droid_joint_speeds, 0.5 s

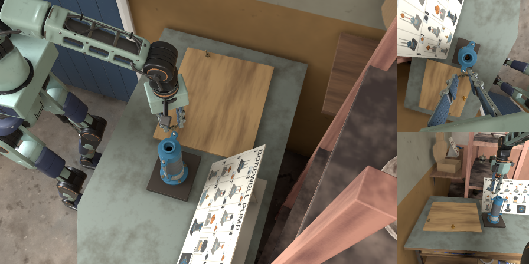R joints 26 35 29 82 -17 67 -116, 583 -65 1089, 1 0 -100, -86 -51 -1, 29. Torso joints 416. Base. Camera 799 -537 2054, -13 43 -89, 97 25 -2

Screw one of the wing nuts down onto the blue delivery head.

[0.14, 0.07, 0.21, 0.02, -0.15, -0.01, -0.92, 0.84, 0.000, 0.000, 0.000, 0.000]
